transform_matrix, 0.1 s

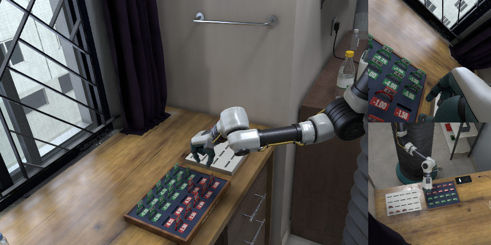R 467 -416 848, 1 -11 -99, 68 -73 9, 12, tips 15 28 125, 15 66 126, 6 43 74, -10 40 66, -21 39 59. Base. Camera 620 498 1531, -10 -86 -50, -98 16 -9
matrix: 0.731 0.682 0.011 0.467 0.679 -0.725 -0.115 -0.416 -0.070 0.091 -0.993 0.848; gripper: 0.012; thumb: 0.015 0.028 0.125; index: 0.015 0.066 0.126; middle: 0.006 0.043 0.074; ring: -0.010 0.040 0.066; little: -0.021 0.039 0.059
base: 0.000 0.000 0.000

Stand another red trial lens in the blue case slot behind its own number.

matrix: 0.731 0.682 0.019 0.438 0.680 -0.727 -0.096 -0.466 -0.051 0.083 -0.995 0.848; thumb: 0.015 0.028 0.124; index: 0.014 0.066 0.126
